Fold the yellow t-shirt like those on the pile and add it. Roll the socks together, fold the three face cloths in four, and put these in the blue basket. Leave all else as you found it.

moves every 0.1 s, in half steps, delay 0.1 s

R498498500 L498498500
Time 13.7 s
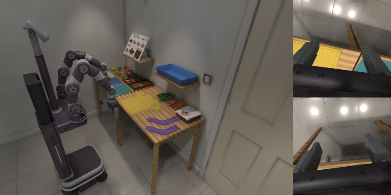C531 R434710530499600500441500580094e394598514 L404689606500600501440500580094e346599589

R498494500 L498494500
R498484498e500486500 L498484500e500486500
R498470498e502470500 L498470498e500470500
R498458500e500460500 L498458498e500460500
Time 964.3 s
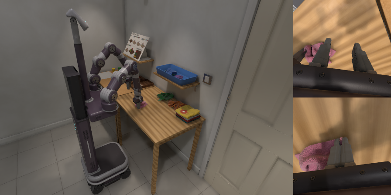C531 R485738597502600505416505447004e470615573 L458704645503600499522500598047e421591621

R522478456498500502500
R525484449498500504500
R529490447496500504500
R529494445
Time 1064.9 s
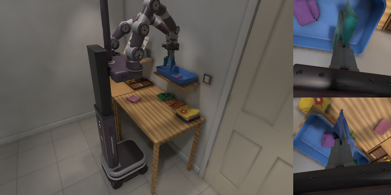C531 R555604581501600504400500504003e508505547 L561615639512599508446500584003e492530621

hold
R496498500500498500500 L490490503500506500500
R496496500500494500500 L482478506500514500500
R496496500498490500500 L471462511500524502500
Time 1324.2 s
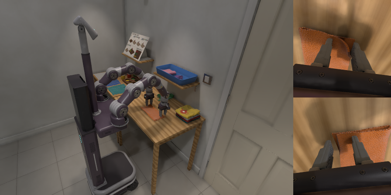C531 R544734562498600503416500446043e508627529 L513733607502600497584500554043e467627589

R504460504 L504460504
R502464502 L502464500
R500480500
hold
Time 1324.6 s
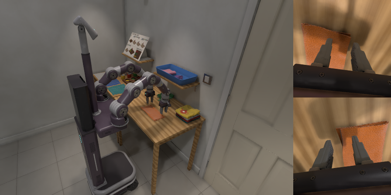C531 R546727563498600503416500446043e507624527 L514726608502600497584500554043e465623588

hold
hold
R500496496 L498496498500494500500
R499494490 L496494498500488500503
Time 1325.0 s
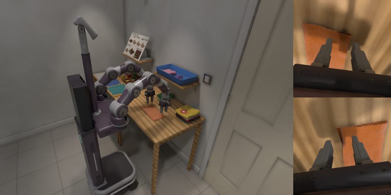C531 R546727563498600503416500446043e507623527 L515726608502600497584500554043e465623588

R500488484 L494492499500480500500
R502484480500500500497 L494490499500474500500
R502482476 L494490497498470500500
R500484476 L494492497498470502500
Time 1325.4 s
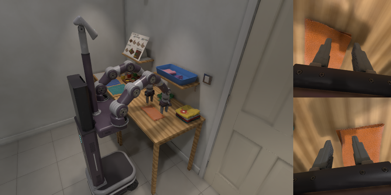C531 R546725560498600503416500446041e507621525 L514724608502600497576500565046e464622588

R500484476 L494492497500470502500
R499484472 L493494495500468500503
R499482472 L493494495500468500500
R497484472 L493494495498470502500
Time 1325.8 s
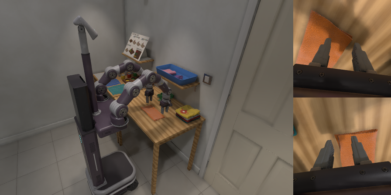C531 R547722555498600503416500446040e506617522 L513723607502600497558501581049e463620588

R497486470 L494496497498470502500
R499486470500500500497 L492498497500470500500
R499486470 L491498495500470500500
R499484468 L493496495498470502503
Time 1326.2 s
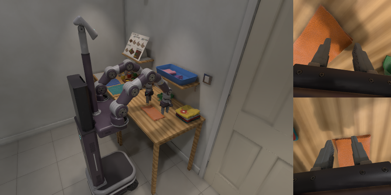C531 R546719548498600503416500446038e505614518 L512723607502600497538502593049e463619587

R497486468500500498500 L493498495498470502500
R497486468 L493500495498468500500
R494486464502500498500 L493502495498468500500
R494486464502500498496 L493502495498470500503
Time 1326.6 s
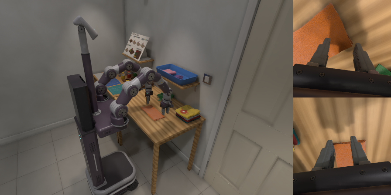C531 R546716542499600504416501446037e504610513 L510723605502600496515503599052e462619587

R494486462 L493502493498470500500
R494486462500500498500 L493504493498470502500
R494486460502500498500 L493506493498470502500
R494486458502500498497 L491506493498470500500
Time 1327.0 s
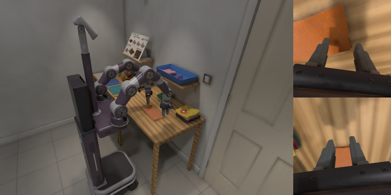C531 R545713534501600505416503446033e502606508 L509724604502600495491505599055e462619587

R492488459500500498500 L491506493498470500500
R492488459500500498500 L493506493498470500503
R492488457500500498500 L493508493498470500500
R492488457500500498500 L493508493498470500500
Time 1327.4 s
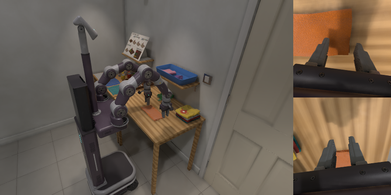C531 R544711525502600506416505446030e500602502 L508726603503600494469506595055e462619587

R493490467500500498500 L495506494498478500500
R494492479 L496504496500486500500
R497496490 L496502498500492500500
R498498496
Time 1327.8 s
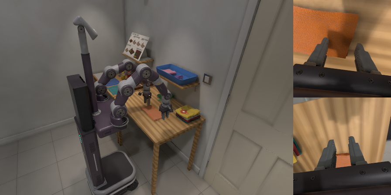C531 R543709517504600507416507446030e497599498 L507727601504600494453507588058e462619586

hold
R498498500
L498500498
L498508498500502500500
L498516498500504500500
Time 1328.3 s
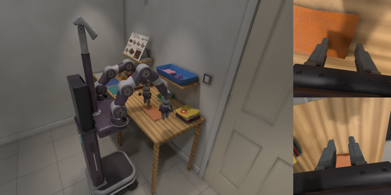C531 R543709517504600506416507446030e497599498 L507728601504600494452507587058e462619586

L500530498500504500500
L500540498500506502500
L498534500
L498520500
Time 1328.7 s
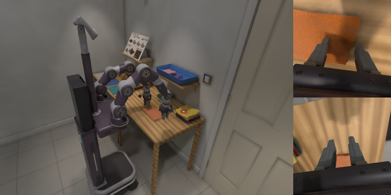C531 R543709517504600506416507446030e497599498 L507734601502600494455507589058e465624587

L498508500
hold
hold
hold
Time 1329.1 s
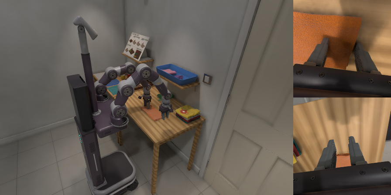C531 R543709517504600506416507446030e497599498 L507737601502600494455507589058e466626588

L498500500
L498502500
L498504498
L498506498
L498506500
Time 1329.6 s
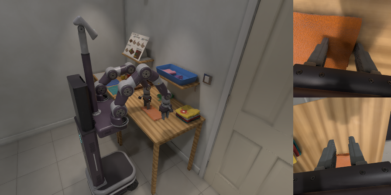C531 R543709517504600506416506446030e497599498 L507738601502600494455507589058e466626588

L498504500
L498504498
hold
L500504498500500500497
hold
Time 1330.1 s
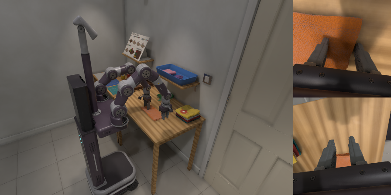C531 R543709517504600506416507446030e497599498 L507738601503600493455507589057e466627588

L498504496502500500495
hold
L498506498
hold
L498504498
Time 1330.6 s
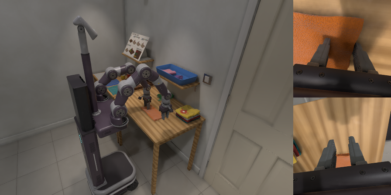C531 R543709517504600506416507446030e497599498 L508738600503600493455507589051e466627588

hold
L498504498500500502496
hold
L498506498
hold
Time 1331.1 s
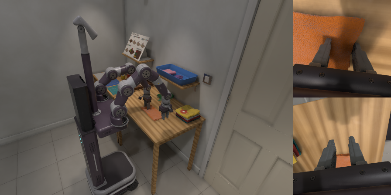C531 R543709517504600506416507446030e497599498 L508738600503600493455508589047e466627588

L498504498502500500496
hold
L498506498
hold
L498504498500502502497
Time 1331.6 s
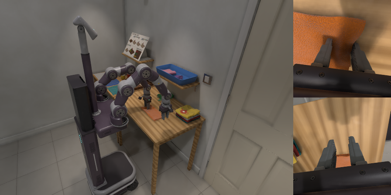C531 R543709517504600506416507446030e497599498 L508738600503600493455507589042e466627587

hold
L498506498502500500500
hold
L498504498500500500496
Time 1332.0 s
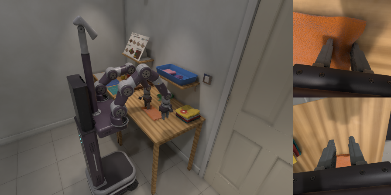C531 R543709517504600506416507446030e497599498 L508738600503600493455507589039e466627587

hold
L498506498
L496506498502500502500
L498504498502500502496
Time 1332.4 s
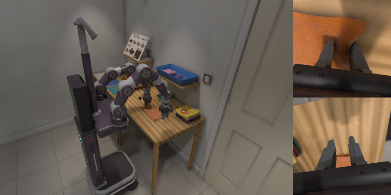C531 R543709517504600506416507446030e497599498 L508738600503600493455508589035e466627587

hold
L498506498
hold
L498506498500500500497
L498504496
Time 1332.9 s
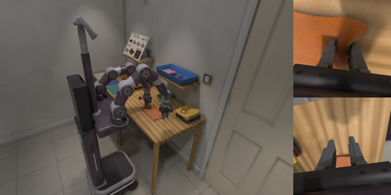C531 R543709517504600506416507446030e497599498 L508738600503600493455507589031e466627587

hold
L498506498
L498506498502500500496
hold
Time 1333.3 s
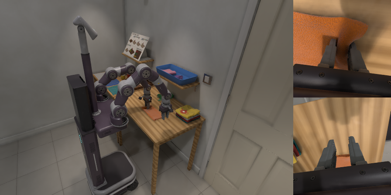C531 R543709517504600506416507446030e497599498 L508738599503600493455508589028e466627587

L496506498500500502500
hold
L498504498500500502496
L498504496
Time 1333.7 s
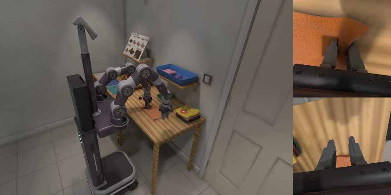C531 R543709517504600506416507446030e497599498 L508738599503600493455507589024e466627587

hold
L496506498
L498506498500500500496
hold
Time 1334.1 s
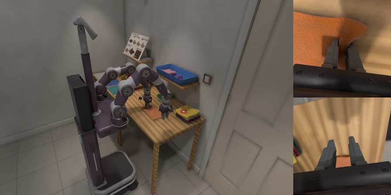C531 R543709517504600506416507446030e497599498 L509738599503600493455507589017e467627587

L496506498
hold
L498506498502500500496
L498504496
hold
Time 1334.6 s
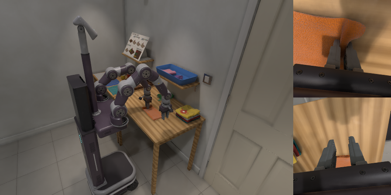C531 R543709517504600506416507446030e497599498 L509738599503600494455507589013e467627586

hold
L498506498500502502496
L498506498500502502505
L496506498500500500500
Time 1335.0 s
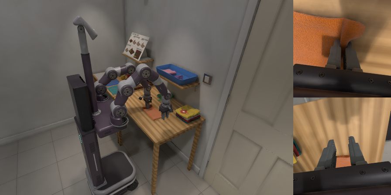C531 R543709517504600506416507446030e497599498 L509738598503600494455507589012e467627586

hold
L498506498500500500490
hold
hold
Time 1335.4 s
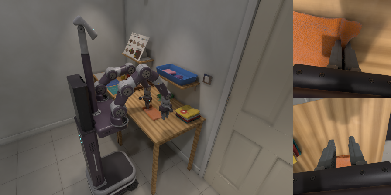C531 R543709517504600506416507446030e497599498 L509738598503600494455507589008e467627586

L496504500
hold
L498506498
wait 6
L498492498502500502500
L500484496504500504500
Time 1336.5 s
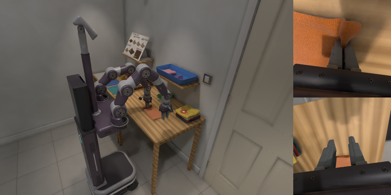C531 R543709517504600506416507446030e497599498 L509738598503600494455507589008e467627586

L503470494506500503500
L507454487509500505500
L510450481
L514454475
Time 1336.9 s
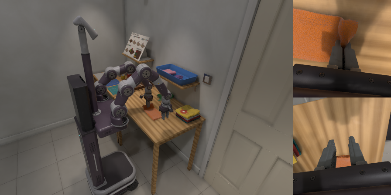C531 R543709517504600506416506446030e497599498 L510730596500600499454501589008e466622583

L519460470502500502500
L523464466
L524470461500498500500
L526476459
